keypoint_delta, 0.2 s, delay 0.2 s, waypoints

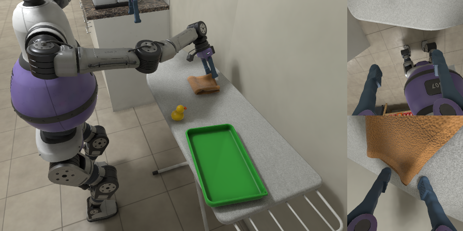R 180 644 996, 37 88 -31, -26 42 87, 56. L -181 431 1157, 0 100 0, 36 0 -93, 100. Camera 1563, 0 68 74, 100 0 0

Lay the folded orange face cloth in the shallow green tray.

R499488506497500500498500500 L500500500
